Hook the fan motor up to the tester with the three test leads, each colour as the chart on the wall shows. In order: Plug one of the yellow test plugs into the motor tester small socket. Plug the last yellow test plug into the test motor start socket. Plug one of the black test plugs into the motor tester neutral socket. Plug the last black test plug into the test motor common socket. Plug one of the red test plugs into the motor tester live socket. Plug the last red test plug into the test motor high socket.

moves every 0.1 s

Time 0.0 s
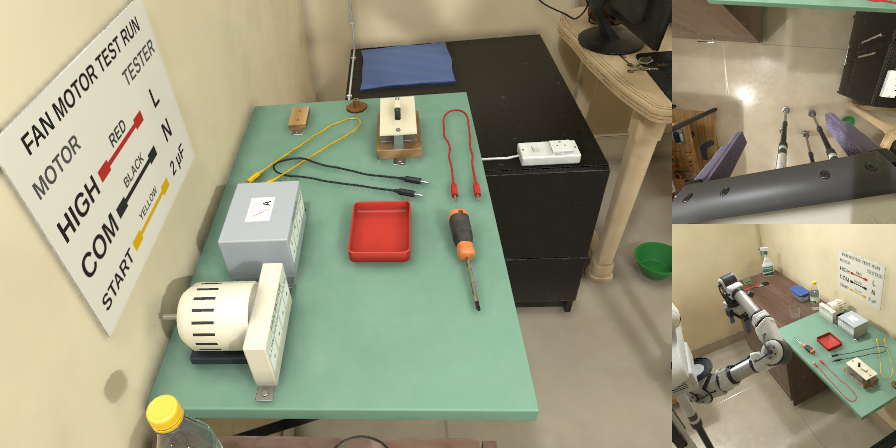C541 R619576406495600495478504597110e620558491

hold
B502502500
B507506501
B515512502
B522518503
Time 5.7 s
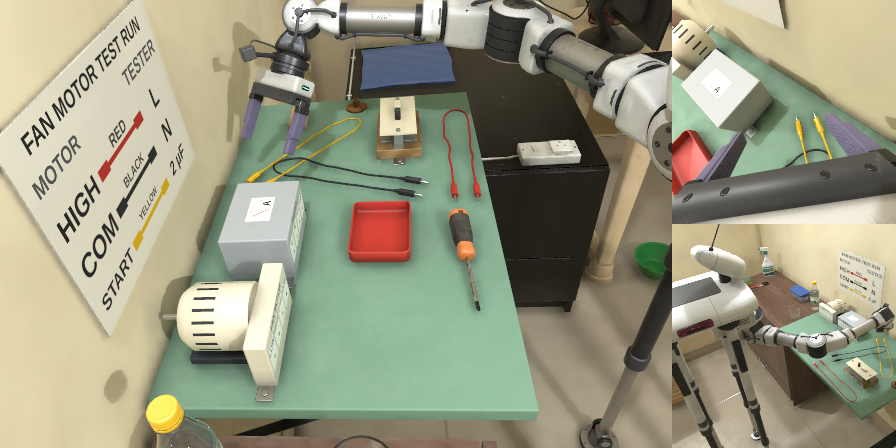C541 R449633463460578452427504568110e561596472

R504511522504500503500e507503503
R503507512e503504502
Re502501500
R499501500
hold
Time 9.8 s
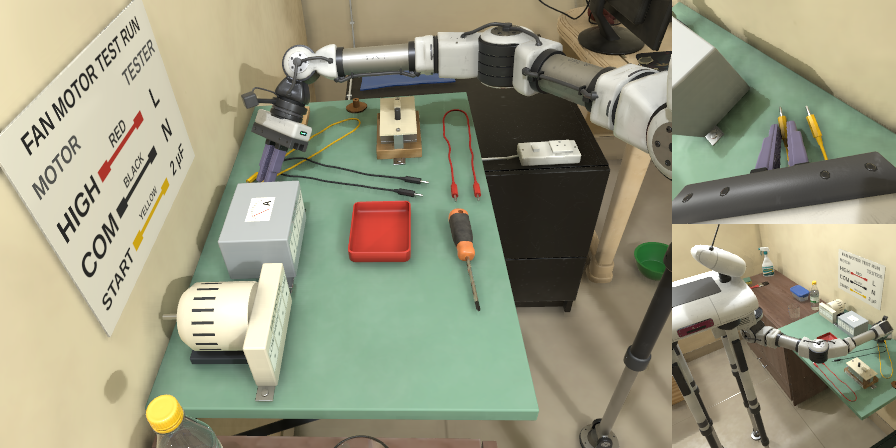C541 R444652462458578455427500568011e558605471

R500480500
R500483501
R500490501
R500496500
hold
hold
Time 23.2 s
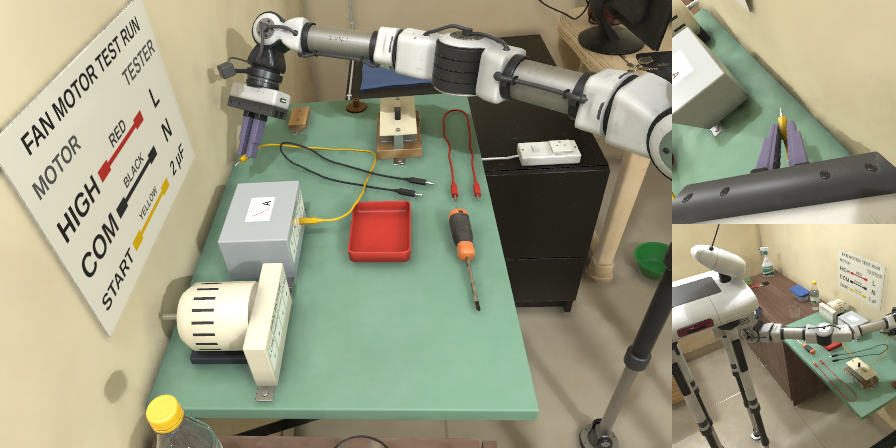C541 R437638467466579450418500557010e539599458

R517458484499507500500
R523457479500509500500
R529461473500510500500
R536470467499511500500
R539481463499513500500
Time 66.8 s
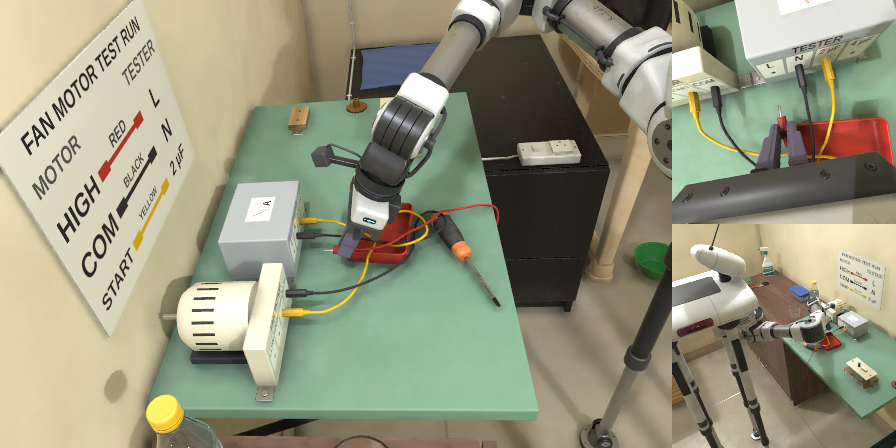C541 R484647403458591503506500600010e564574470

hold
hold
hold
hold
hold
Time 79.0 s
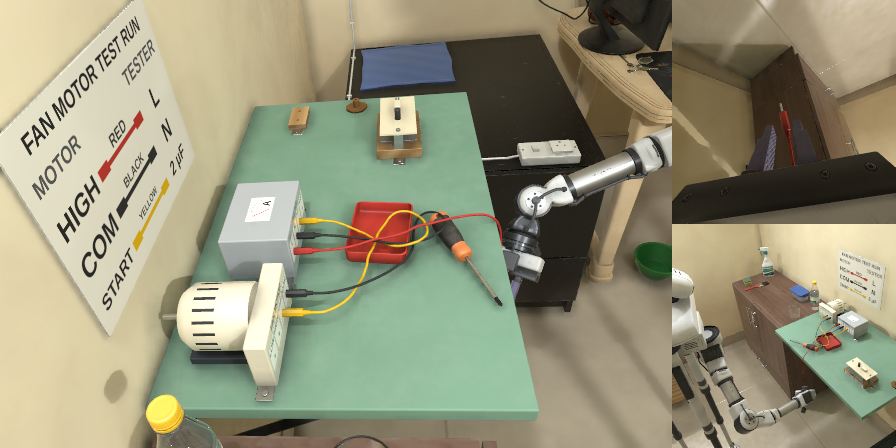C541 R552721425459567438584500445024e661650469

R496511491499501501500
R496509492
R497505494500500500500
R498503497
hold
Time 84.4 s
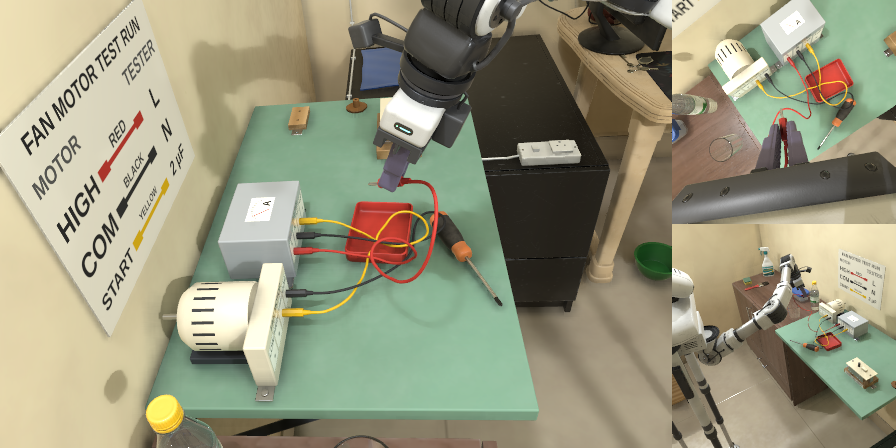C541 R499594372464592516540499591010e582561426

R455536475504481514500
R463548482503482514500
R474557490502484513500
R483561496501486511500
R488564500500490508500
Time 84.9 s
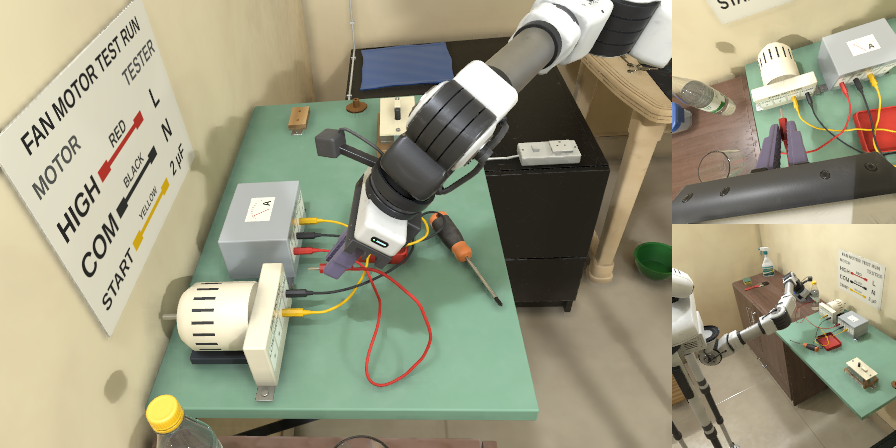C541 R482618363441580507510499599010e577575427

R489564501499494504500
R489556502
R488544502
R490530501
R493518500
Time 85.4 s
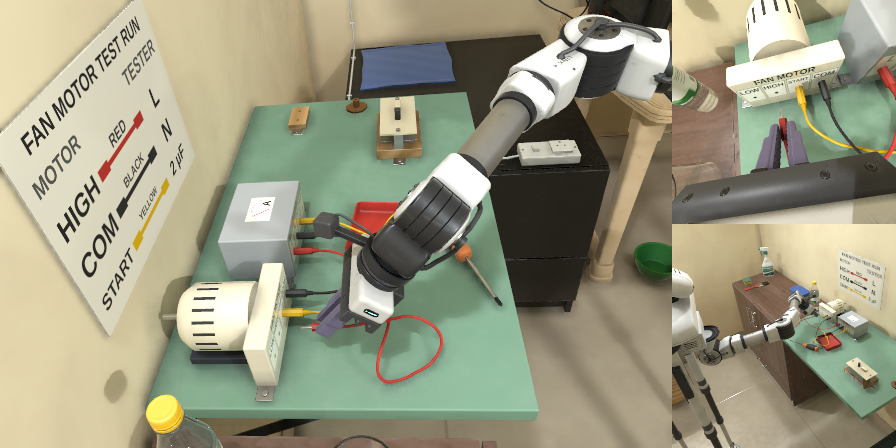C541 R476643364438578503505500600010e574589427

R496508501
hold
hold
hold
hold
R495498499
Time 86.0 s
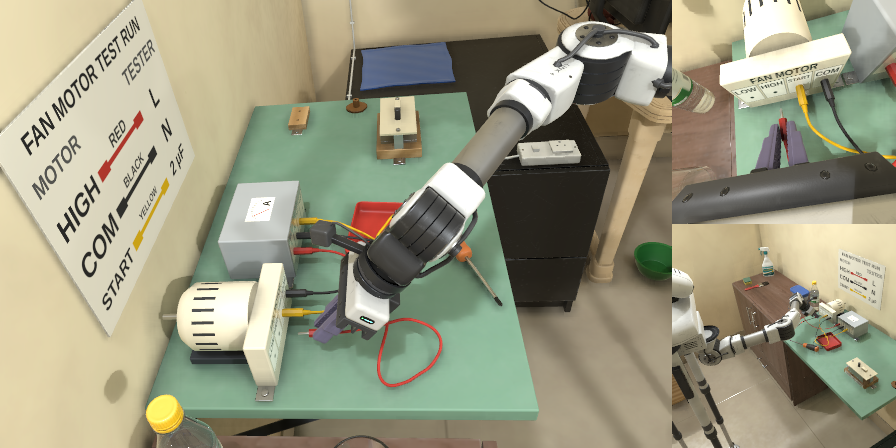C541 R475646364438578503505500600010e574590427

R490496498500499499500
R488497498
R489498499500499499500
R490499501
R492500500
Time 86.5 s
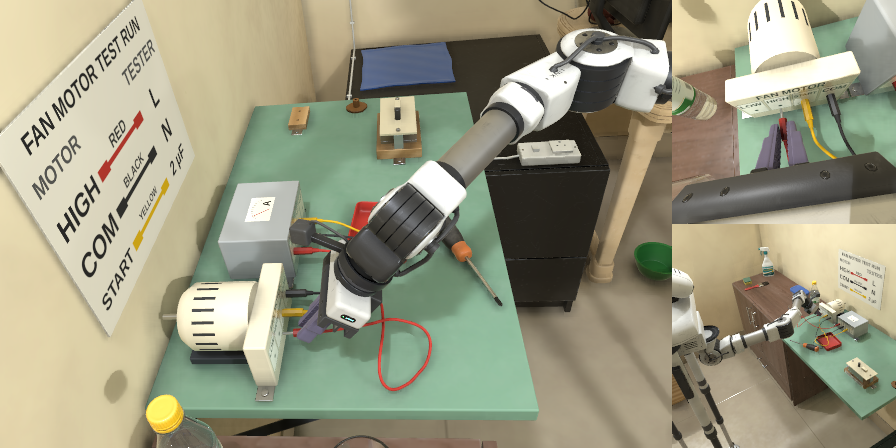C541 R469645363439579502504500600010e572591422

R493500500
R493500500
R493500501
R492500500
R491501500
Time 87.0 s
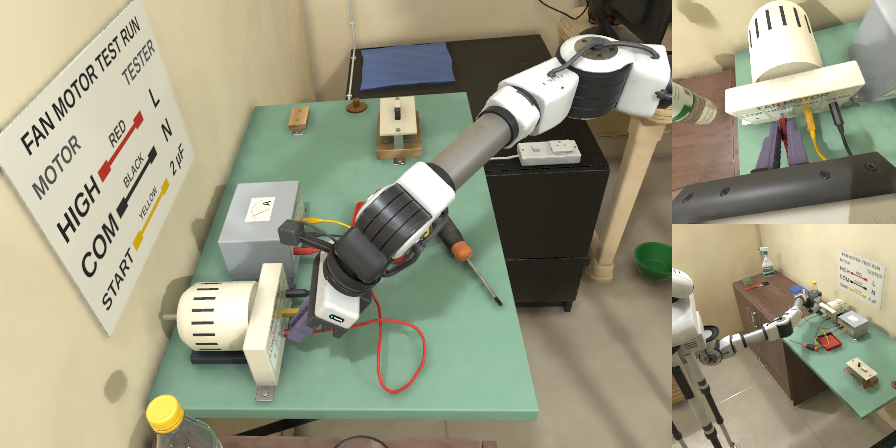C541 R466645364439579502504500600010e571592419

R492500500
R490501501500500501500
R489501501
hold
hold
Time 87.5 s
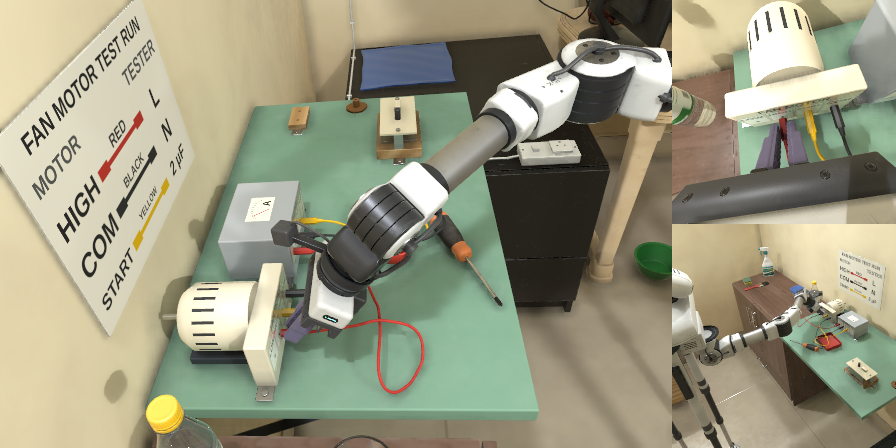C541 R465645364441581503505500600010e571592417

R495501500
R499501500500499503510
R500501500500499502509
hold
R499500500
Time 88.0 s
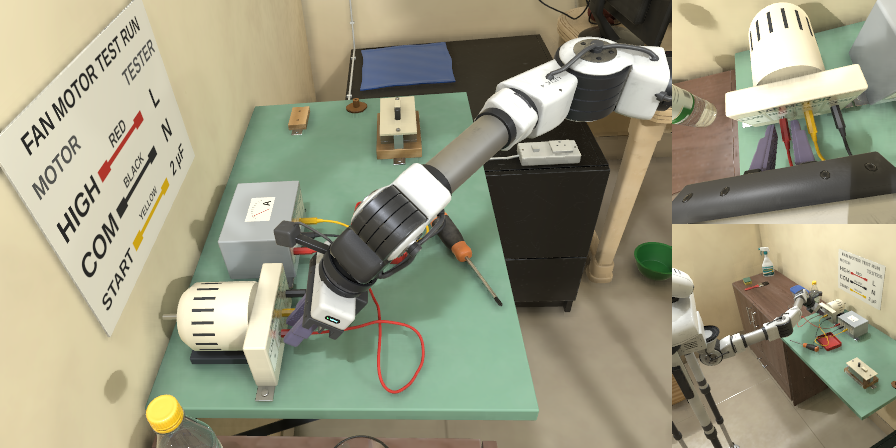C541 R465645363439579503504500600020e571592419

hold
R500500500
R500501500
hold
R500501500500500500481
hold
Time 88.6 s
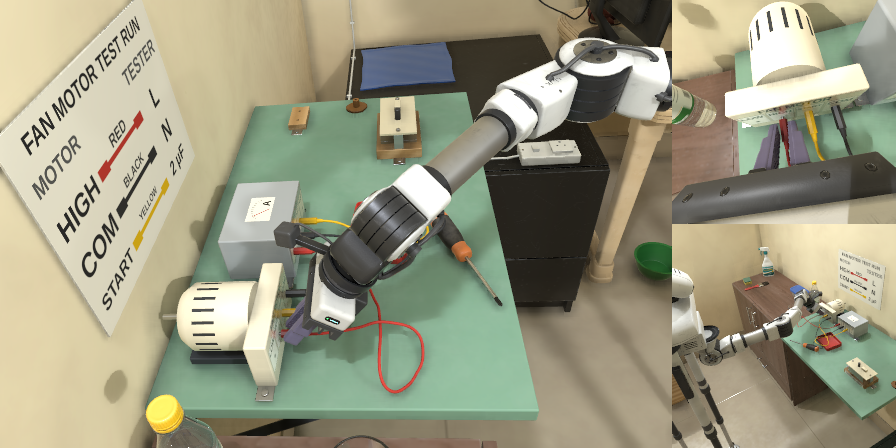C541 R465645364439579503504500600012e571592419

hold
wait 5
R498500500
R496500500
R494500500
R493500500
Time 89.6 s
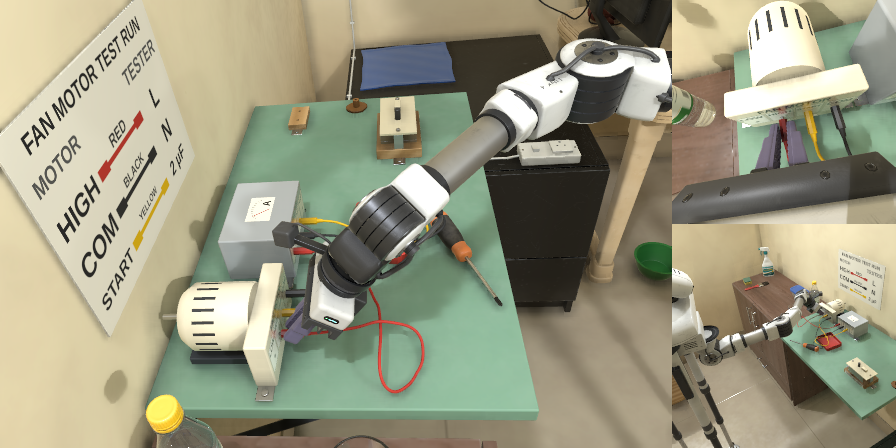C541 R465645364440580503504499600010e571592418

R491500500
R491501500
R493500500
hold
hold
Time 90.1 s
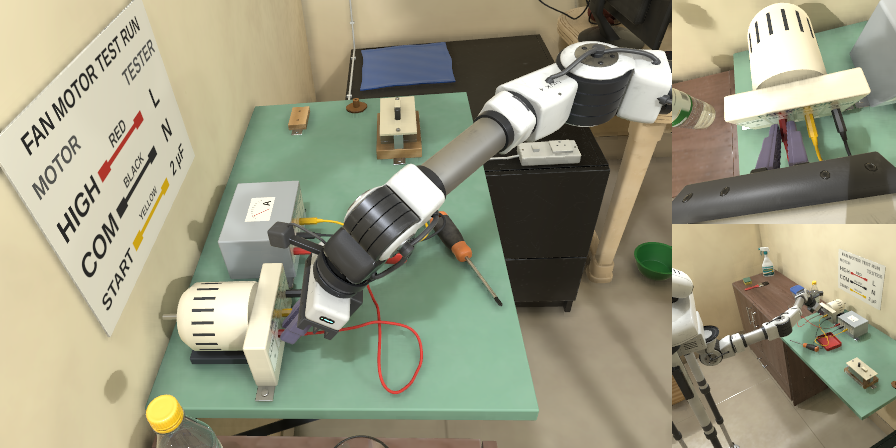C541 R464645364440580503504499600010e570593417

R498500500
R501500500
R502500500
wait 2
R500500500
hold
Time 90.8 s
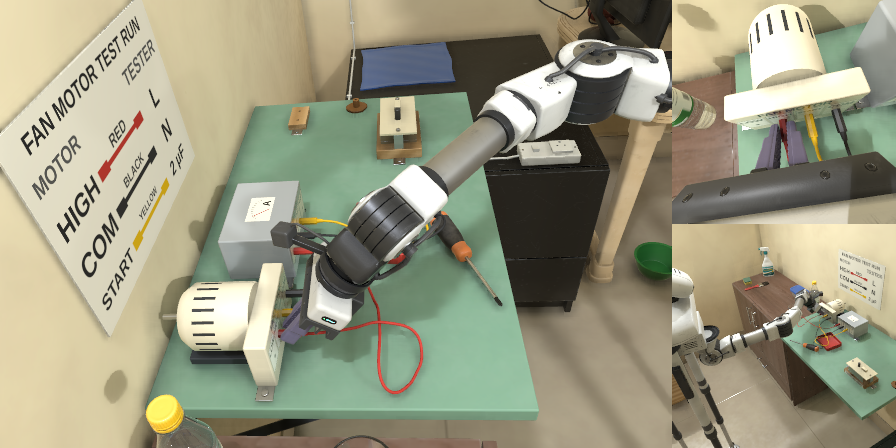C541 R464645364439579502504500600010e571593418

hold
hold
R501500500500500500512
hold
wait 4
R500499500
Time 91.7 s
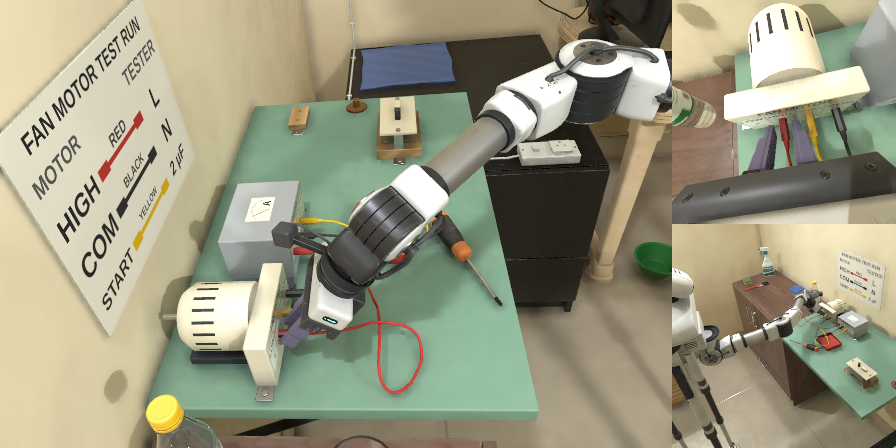C541 R464645364439579502504500600022e571593418

R502495500
R507490500
R515480499
R522470499500501499523
R527465499
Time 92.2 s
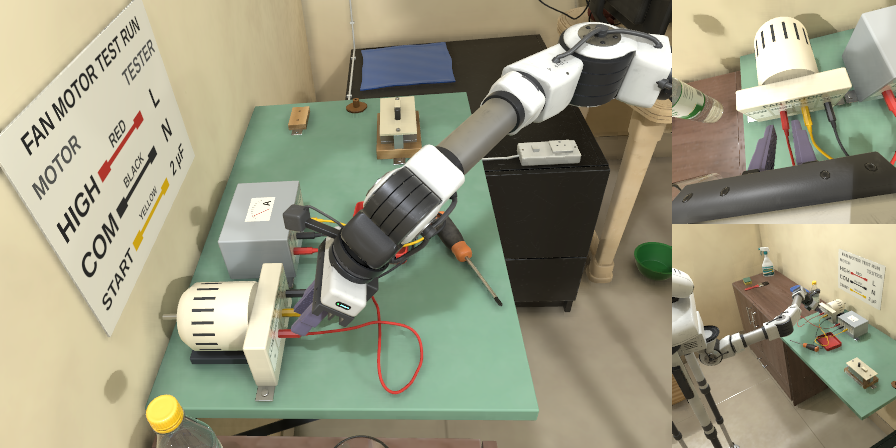C541 R470637363439579503504500600022e573587423

R529465499500500498500
R529467499500499497500
R530467498499500497500
R527471498
R523475499500500498500
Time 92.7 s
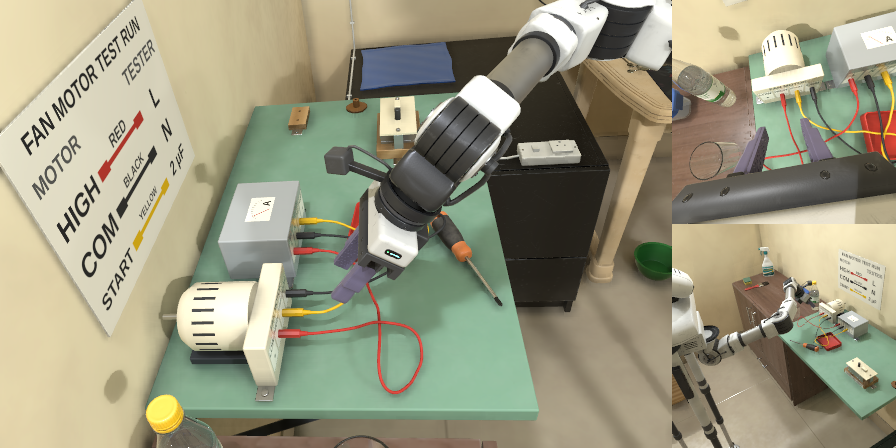C541 R486620363441581502504500600045e578575431

R516482499
R510489500
R505495500
R502498500
hold
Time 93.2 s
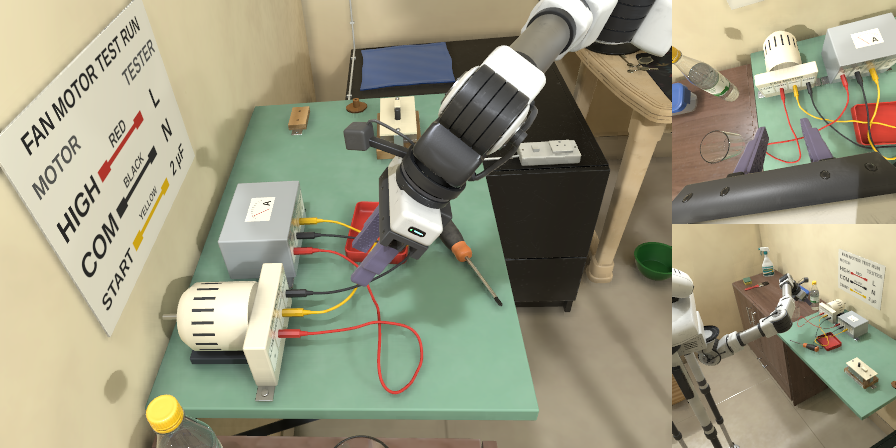C541 R491614363443582502504500600045e580572433

hold
hold
hold
hold
hold
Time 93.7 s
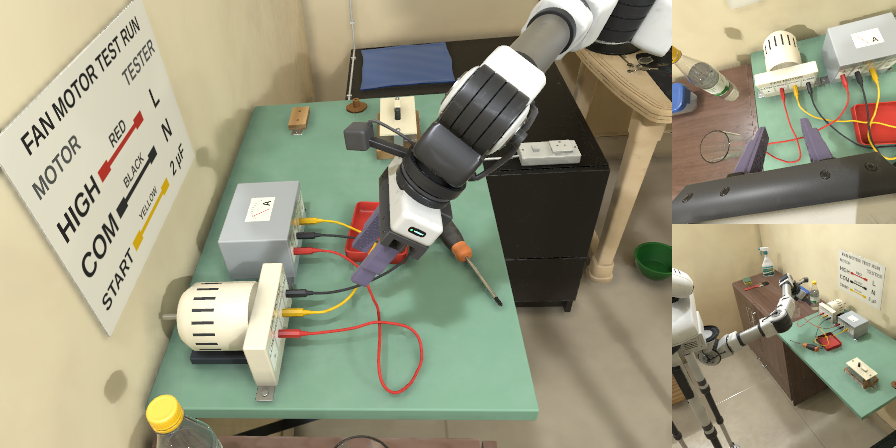C541 R491614363443582502504500600045e580572432

hold
hold
hold
hold
hold
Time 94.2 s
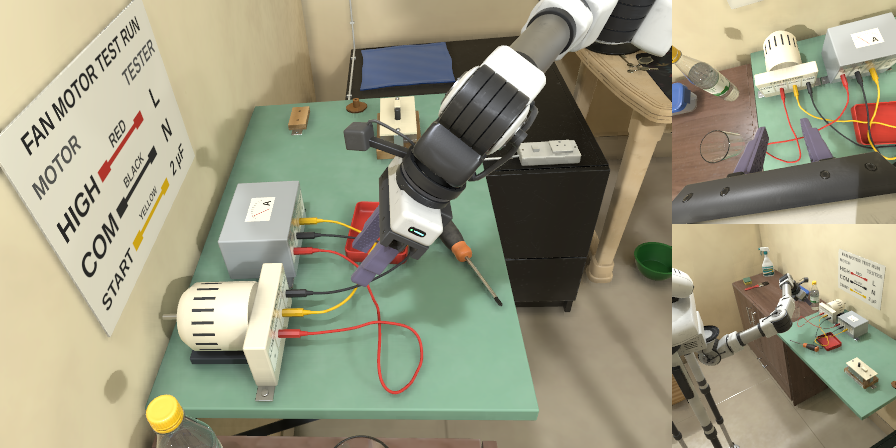C541 R491614363443582502504500600045e580572432

done
